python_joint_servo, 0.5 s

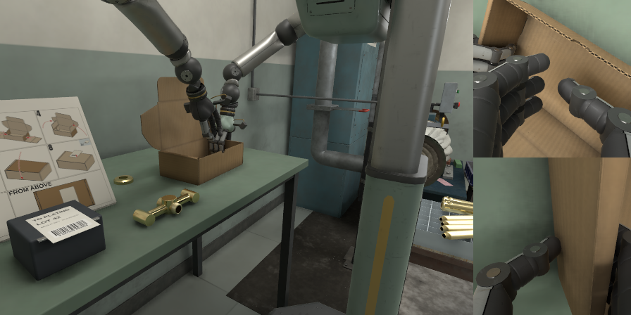R joints 72 30 -114 83 -45 -3 50, 504 -127 28, -1 22 -97, -2 97 22, 6, tips 0 0 142, 23 23 147, 0 23 147, -23 23 147. L joints 71 38 -102 107 -45 -9 84, 436 23 133, 0 -47 -88, -40 81 -43, 11, tips 0 15 145, 23 -11 147, 0 -15 148, -23 -15 147. Torso joints 888. Base. Camera -155 791 336, 52 -81 -28, -84 -55 2
right.servo_j([1.258, 0.523, -1.987, 1.448, -0.792, -0.061, 0.878])
right.gripper.move(0.006)
right.move_thumb(0.000, 0.000, 0.142)
right.move_index(0.023, 0.023, 0.147)
right.move_middle(0.000, 0.023, 0.147)
right.move_ring(-0.023, 0.023, 0.147)
left.servo_j([1.235, 0.657, -1.784, 1.873, -0.779, -0.160, 1.468])
left.gripper.move(0.011)
left.move_thumb(0.000, 0.015, 0.145)
left.move_index(0.023, -0.011, 0.147)
left.move_middle(0.000, -0.015, 0.148)
left.move_ring(-0.023, -0.015, 0.147)
torso.move(0.888)
base.move(0.000, 0.000, 0.000)

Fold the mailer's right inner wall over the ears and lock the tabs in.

right.servo_j([1.273, 0.519, -1.976, 1.474, -0.811, -0.068, 0.902])
right.gripper.move(0.021)
right.move_thumb(0.000, -0.013, 0.143)
right.move_index(0.023, 0.031, 0.147)
right.move_middle(0.000, 0.031, 0.147)
right.move_ring(-0.023, 0.031, 0.147)
left.servo_j([1.423, 0.778, -1.879, 1.949, -1.083, -0.179, 1.434])
left.gripper.move(0.076)
left.move_thumb(0.000, 0.048, 0.145)
left.move_index(0.023, -0.045, 0.146)
left.move_middle(0.000, -0.046, 0.146)
left.move_ring(-0.023, -0.045, 0.146)
